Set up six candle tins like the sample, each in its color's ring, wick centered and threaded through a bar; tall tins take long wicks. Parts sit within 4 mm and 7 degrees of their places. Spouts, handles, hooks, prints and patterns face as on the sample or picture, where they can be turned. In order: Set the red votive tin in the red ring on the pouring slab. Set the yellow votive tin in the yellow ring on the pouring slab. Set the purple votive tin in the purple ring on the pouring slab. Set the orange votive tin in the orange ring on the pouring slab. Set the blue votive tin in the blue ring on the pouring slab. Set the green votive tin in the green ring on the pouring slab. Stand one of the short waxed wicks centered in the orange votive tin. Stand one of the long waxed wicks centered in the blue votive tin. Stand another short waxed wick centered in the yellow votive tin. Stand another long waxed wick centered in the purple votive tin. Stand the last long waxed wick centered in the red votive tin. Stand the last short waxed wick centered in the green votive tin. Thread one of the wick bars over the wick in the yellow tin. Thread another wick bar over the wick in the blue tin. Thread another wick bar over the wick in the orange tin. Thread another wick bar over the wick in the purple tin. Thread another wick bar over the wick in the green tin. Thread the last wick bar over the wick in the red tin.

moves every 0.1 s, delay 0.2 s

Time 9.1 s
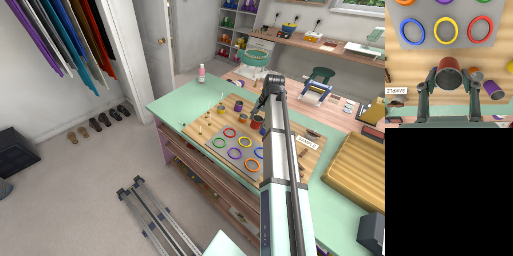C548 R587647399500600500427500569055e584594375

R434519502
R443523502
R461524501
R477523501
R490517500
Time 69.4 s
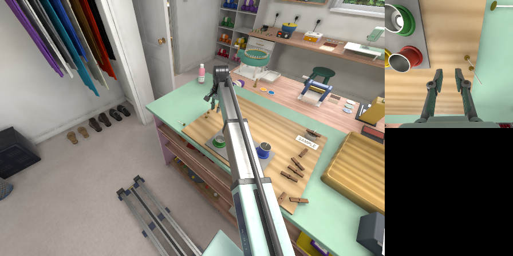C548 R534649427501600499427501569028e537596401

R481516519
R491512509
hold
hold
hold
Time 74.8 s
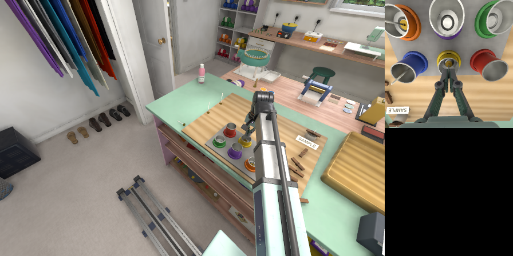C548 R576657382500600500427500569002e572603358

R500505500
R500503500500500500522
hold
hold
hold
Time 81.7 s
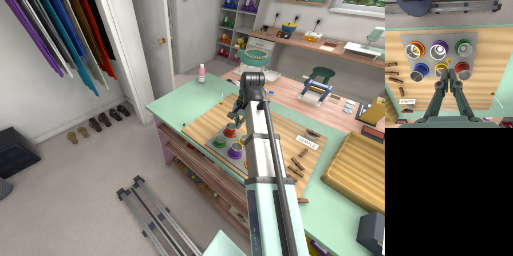C548 R555631371500600500427500569002e553581350

R503546491500500500500
R501536497
R500522499
hold
hold
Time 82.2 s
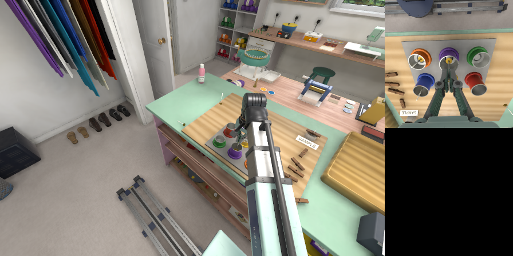C548 R558647363500600500427500569002e556595339

hold
hold
R500504501
R500507501
R500510501
R500510500
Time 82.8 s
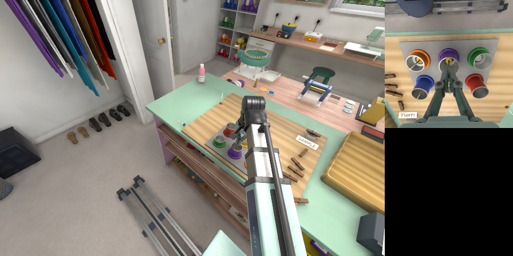C548 R558649363500600500427500569002e556597338

R500509500
R500507500
R500505500
R500503500500500500522
hold
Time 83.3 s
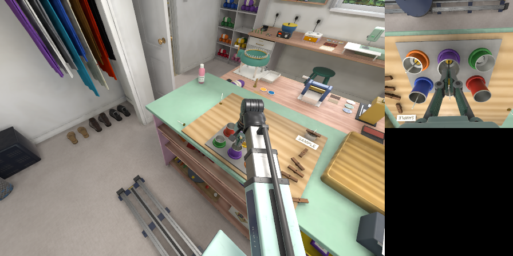C548 R558652363500600500427500569002e556600338

hold
hold
hold
hold
R500490500
R500479501
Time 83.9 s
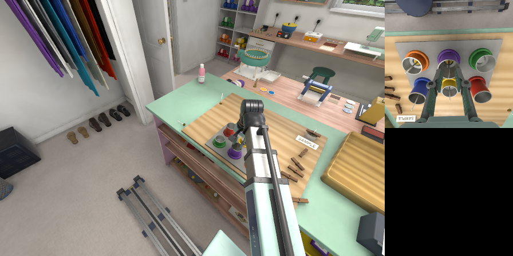C548 R558653363500600500427500569028e556601338

R499465510
R499459522
R498464541
R498474557
R497485569
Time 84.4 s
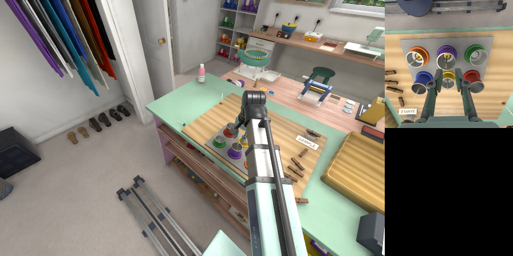C548 R558643367500600500427500569028e556594341

R497493574
R497499576
R498502577
R498504577
R497505577
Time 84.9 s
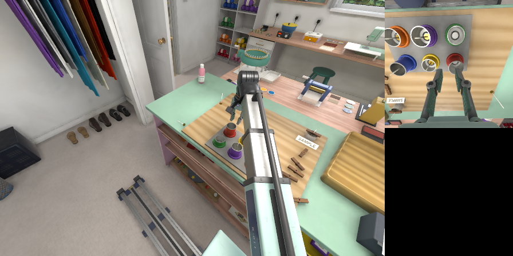C548 R557638393500600500427500569028e555587366

R497506576
R497507576
R497508577
R497507577
R497507576
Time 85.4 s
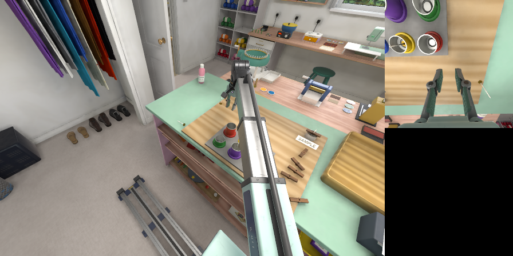C548 R556640423500600500427500569028e555588396

R497508576
R497509576
R497509575
R497510571
R497511564
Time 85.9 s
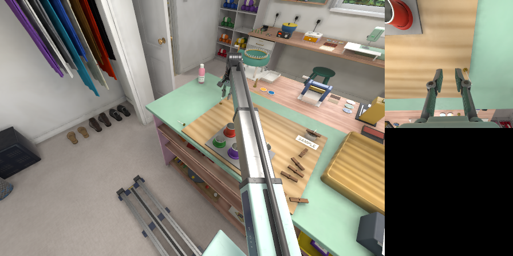C548 R554643453500600500427500569028e554590425

R498513548
R499514531
R500511515
hold
hold
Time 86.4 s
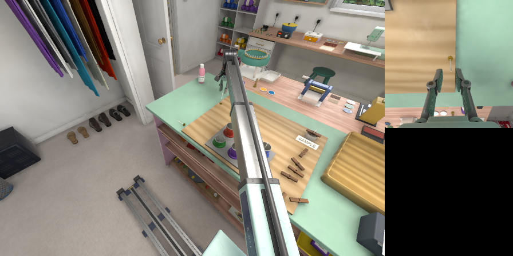C548 R553647472500600500427500569028e553594448

hold
hold
R500505500
R500511500
R500516500
R500519500
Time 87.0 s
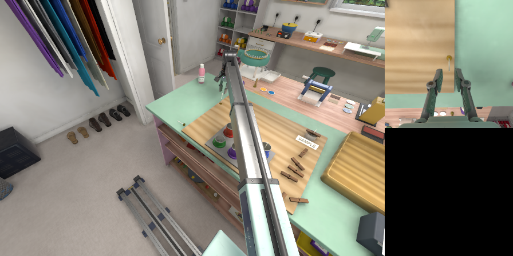C548 R553649474500600500427500569028e553595449

R500517500
R500513500
R500508500
hold
hold
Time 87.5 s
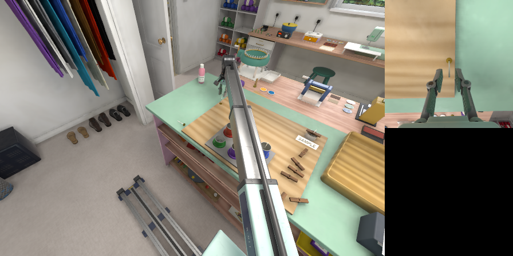C548 R553656474500600500427500569028e553601449

R500500500500500500472
R500500500
hold
hold
hold
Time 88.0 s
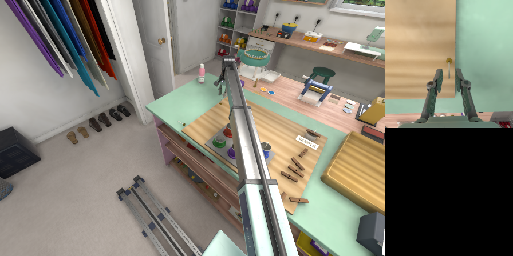C548 R553656474500600500427500569023e553602449

hold
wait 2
R500491499
R500481495
R501468481
R502461466
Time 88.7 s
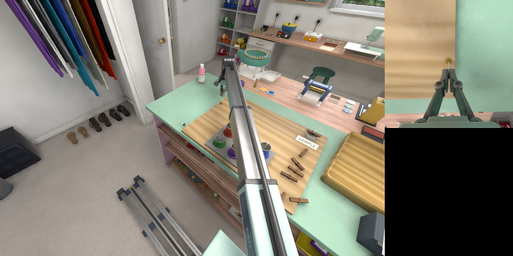C548 R553656474500600500427500569002e553602449

R503461449
R503465439
R503471432
R503475429
R503478427
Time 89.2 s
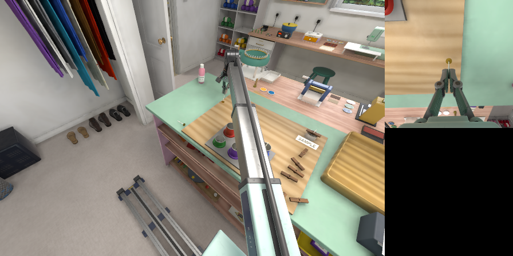C548 R554643461500600500427500569002e554590436

R503479426
R503481426
R504481426
R504485426
R504491427
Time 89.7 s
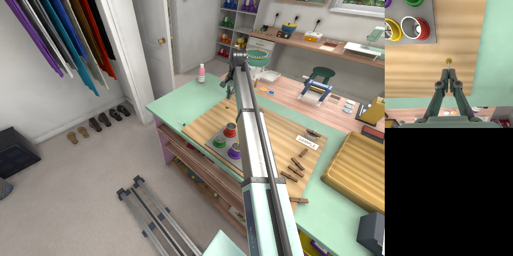C548 R555634436500600501427500569002e555582408

R503506431
R502523440
R502539459
R501548477
R501545491
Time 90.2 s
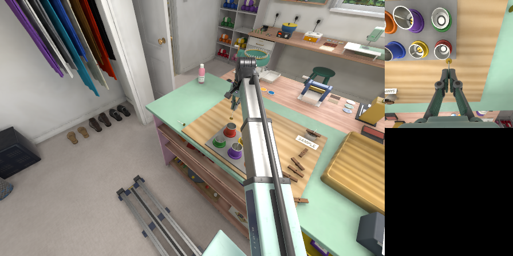C548 R557632405500600500427500569002e556582381

R500535498
R500522499
hold
hold
hold
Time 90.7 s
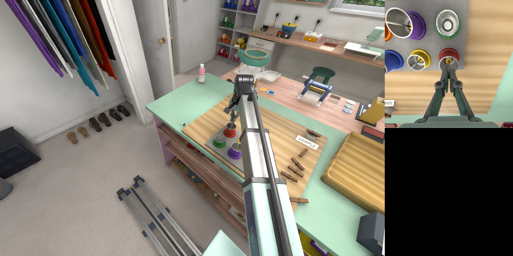C548 R557647400500600500427500569002e556595375

hold
hold
R500503500
R500507501
R500510501
R500510500
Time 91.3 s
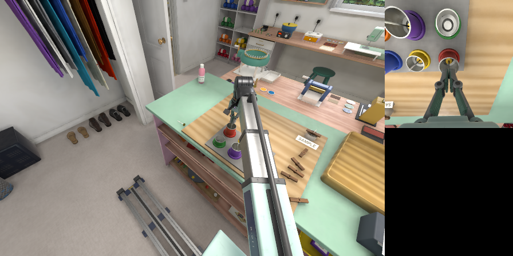C548 R557649399500600500427500569002e556596375

R500509500
R500507500
R500505500
R500503500500500500522
hold
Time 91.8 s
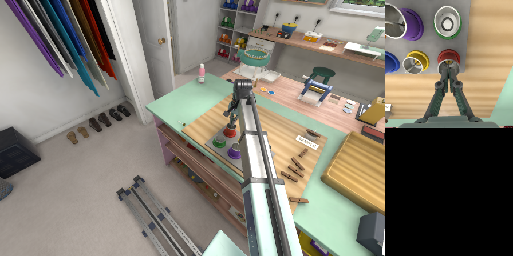C548 R557653400500600500427500569002e556600375

hold
hold
hold
hold
hold
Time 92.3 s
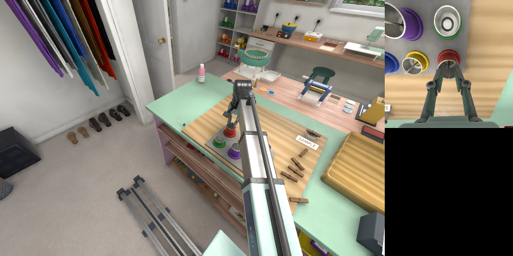C548 R557653400500600500427500569028e556600375

hold
R500491500
R499481501500499500500
R493470503499493500500
R485465506497485500500
R471472510496479500500
R459483515495476500500
R450495518495475500500
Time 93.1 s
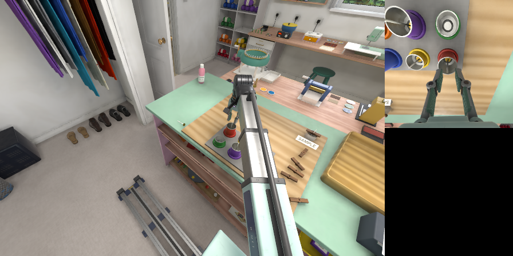C548 R556646400500600499423501564028e554594376

R447504519495475500500
R447509520495475500500
R447512519495474500500
R447512519495474500500
R447513519495474500500
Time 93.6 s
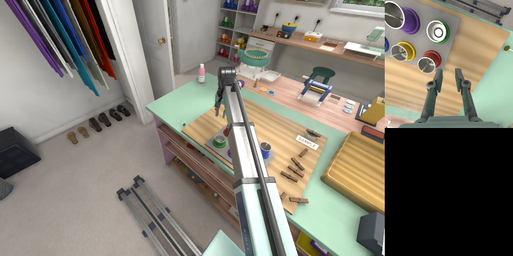C548 R538643407502600493407504536028e538591386

R446513520495475500500
R446514520495475500500
R446513520495475500500
R447514520495475500500
R447514520495474500500
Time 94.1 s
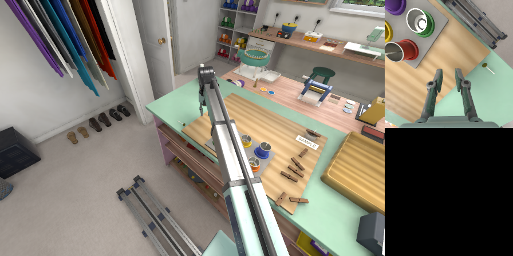C548 R517648414506599487400506502028e518596397

R447514520495474500500
R447515519495474501500
R448518519495475501500
R451523518495475500500
R454527517496475500500
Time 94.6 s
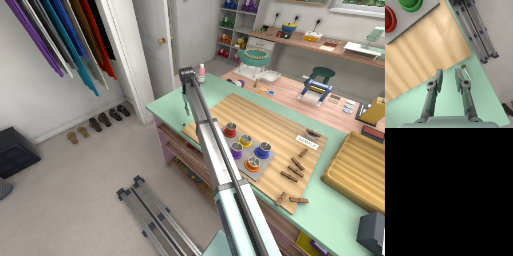C548 R496653422511598483406505467028e497601408

R463530514496475500500
R473532510496475500500
R484530506496480500500
R492525503497485500500
R497517501
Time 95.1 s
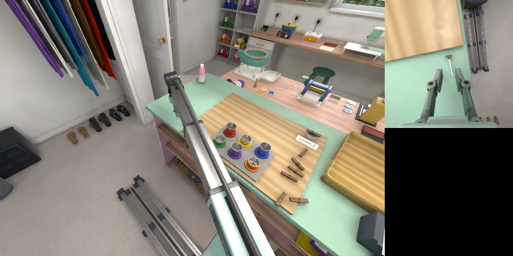C548 R480664428517597482422502437028e479610415

hold
hold
hold
hold
R500506500
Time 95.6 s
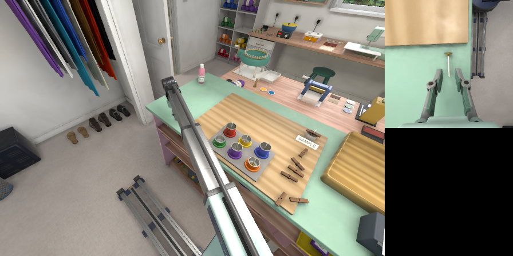C548 R478670429520596482431500427028e475616416

R500511500
R500515500
R500516500
R500514500
R500512500
R500508500
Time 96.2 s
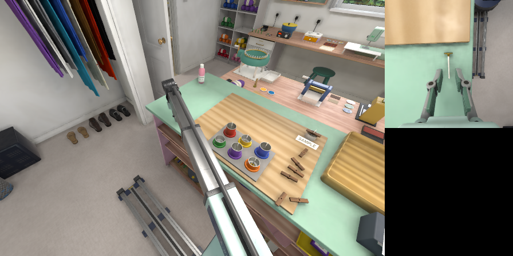C548 R478674429520596482431500428028e475620416

R500505500
hold
R500501500500500500472
hold
hold
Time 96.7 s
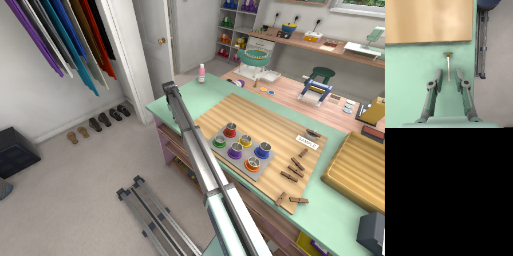C548 R478677429520596482431500428028e475623416

hold
hold
hold
hold
hold
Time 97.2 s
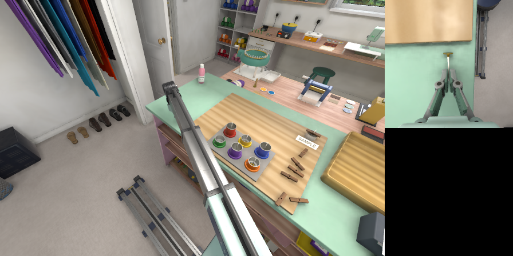C548 R478677429520596482431500428002e475623416

R500491500501500500500
R500482500503502500500
R500472500509505501500
R501467500515509501500
R503463498519512501500
R506460497522513500500
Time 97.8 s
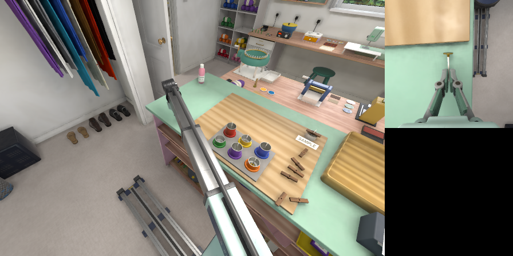C548 R478672429519597486429503430002e476619415

R509460494523514500500
R513461491523514500500
R517465486523514501500
R522470482523514501500
R526478478523514501500
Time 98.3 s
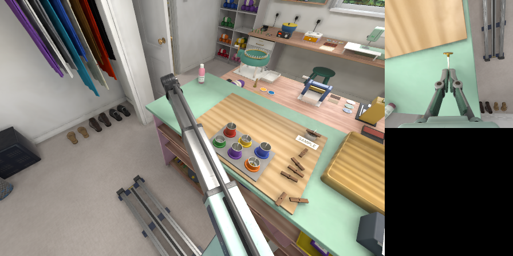C548 R481657427518598511418521447002e479605400

R529485475523514500500
R531490474523514500500
R532494473523514500500
R532496472523514500500
R532497472523514501500
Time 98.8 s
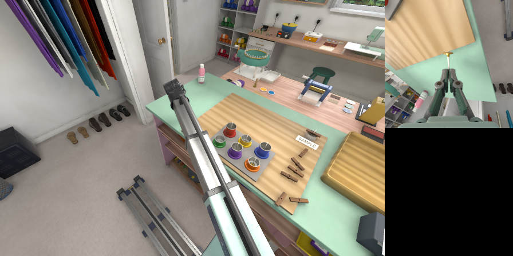C548 R491649418522591537410533472002e487601377

R532496472523514501500
R532496472523515501500
R533496472523515500500
R532497471523514500500
R533497471523514500500
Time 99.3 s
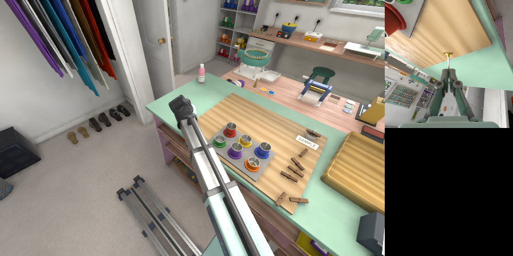C548 R504648408530576558407536501002e495607354

R533496471523514500500
R533496471523514500500
R532496471523514500500
R532496471523514500500
R533496471523514501500
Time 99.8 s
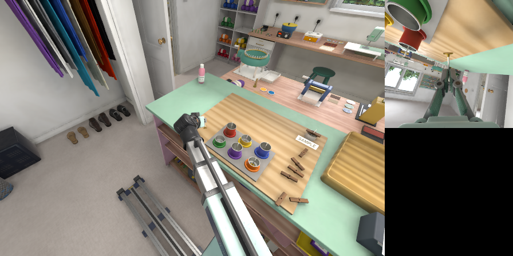C548 R517647396542556571410531529002e502616334

R533498471523514501500
R533500471523514501500
R531506472523515500500
R528512474523515500500
R522520480522513500500
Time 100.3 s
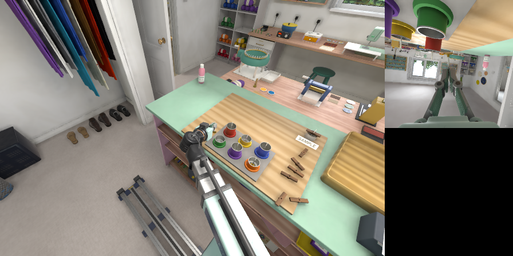C548 R528646386554536576416519551002e507625320

R515527486519511501500
R509529493513508501500
R504527497
R502519499
hold
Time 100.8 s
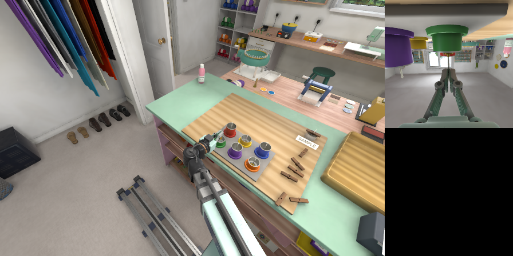C548 R537654379567515572427501568002e508641315

hold
hold
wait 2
R498503499
R498506498
R498509498
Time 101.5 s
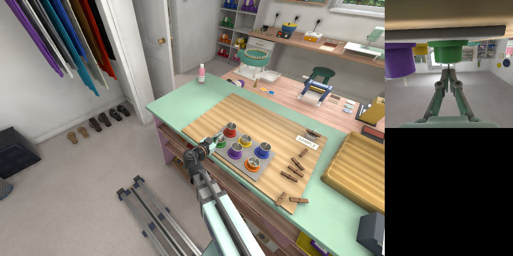C548 R537658379568514572428500569002e508645315

R499510499
R499509500
R499508500
R500506500
R500504500500500500510
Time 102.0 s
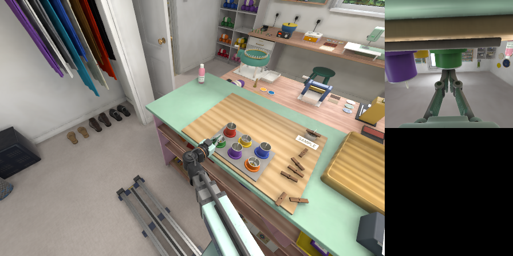C548 R537661378568514572428500569002e507648315

R500503500500500500509
hold
hold
hold
hold
